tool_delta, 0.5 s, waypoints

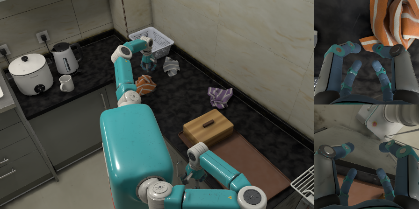R 84 1175 708, -9 100 -2, -20 0 98, 60, tips 0 -37 123, 37 0 123, 0 36 123, -36 0 123. L -139 1178 1597, -1 100 0, -15 -1 -99, 32, tips 0 23 123, 22 0 123, 0 -22 123, -23 0 123. Base. Camera 1259, -5 69 72, 100 7 0

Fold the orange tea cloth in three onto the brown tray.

R500500500500500500501t500499500i500500500m500500500r500500500 L500492543500500500499t500501499i500500500m500500500r500500500 B500500500
